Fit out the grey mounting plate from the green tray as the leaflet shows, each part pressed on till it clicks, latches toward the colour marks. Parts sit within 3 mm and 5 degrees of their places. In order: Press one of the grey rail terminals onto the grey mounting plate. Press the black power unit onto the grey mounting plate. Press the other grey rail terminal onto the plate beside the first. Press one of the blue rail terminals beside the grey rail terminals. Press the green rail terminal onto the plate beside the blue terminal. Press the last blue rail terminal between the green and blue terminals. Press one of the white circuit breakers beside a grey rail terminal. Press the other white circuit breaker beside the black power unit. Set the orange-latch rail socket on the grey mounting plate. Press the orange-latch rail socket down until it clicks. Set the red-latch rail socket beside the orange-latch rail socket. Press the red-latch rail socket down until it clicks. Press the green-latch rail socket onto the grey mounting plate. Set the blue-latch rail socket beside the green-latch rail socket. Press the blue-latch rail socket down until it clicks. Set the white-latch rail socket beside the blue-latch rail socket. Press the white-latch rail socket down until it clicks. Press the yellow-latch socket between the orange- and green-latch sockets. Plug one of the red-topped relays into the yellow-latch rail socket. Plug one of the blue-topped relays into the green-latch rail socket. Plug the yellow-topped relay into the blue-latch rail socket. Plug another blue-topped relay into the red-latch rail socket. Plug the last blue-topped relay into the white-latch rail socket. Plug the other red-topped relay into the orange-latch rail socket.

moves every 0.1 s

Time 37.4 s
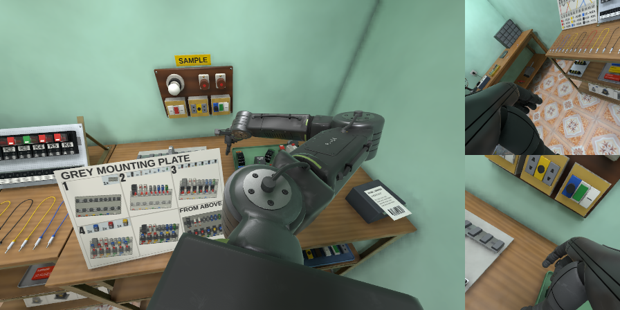C542 R500620390476597497491500600040t512503604i512576605m506536562r491534555l482533550e571558328 L376558195500600500597500474081t513510603i518411604m503410605r489410602l476412586e438521124 E425543

R573501484499500508500e536468450 Le500500500
R573502484499500508500e523448461
R569503486500500507500e511435473
R563504487500501506500
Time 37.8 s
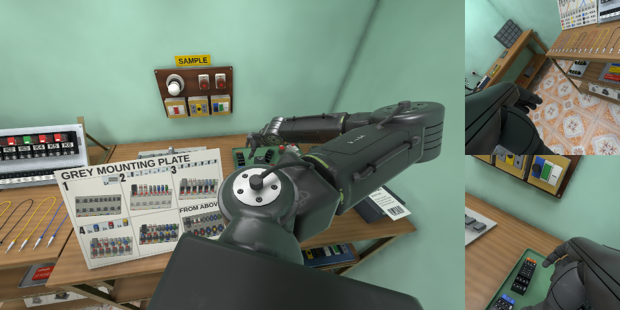C542 R522621385468595497490500600040t512503604i512576605m506536562r491534555l482533550e580546314 L376558195500600500597500474081t513510603i518411604m503410605r489410602l476412586e438521124 E425543

R550507490500501505500
R534511493
R520511497
R509508498500500501500
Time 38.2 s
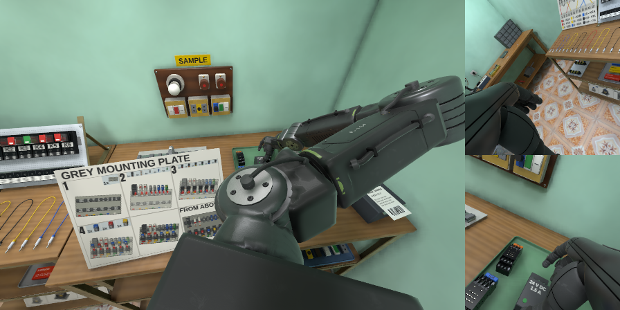C542 R533624383464593497491500600040t512503604i512576605m506536562r491534555l482533550e580536312 L376558195500600500597500474081t513510603i518411604m503410605r489410602l476412586e438521124 E425543

hold
hold
hold
R499506499t500501500i500498500
R499512499
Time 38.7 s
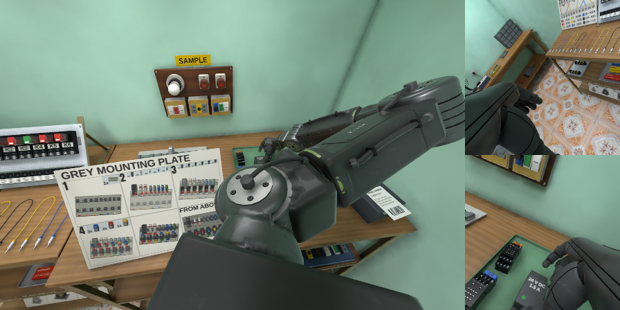C542 R534625383464593497491500600040t512504604i512575605m506536562r491534555l482533550e580536312 L376558195500600500597500474081t513510603i518411604m503410605r489410602l476412586e438521124 E425543

R499518500
R500519500
R500517500
R500513499
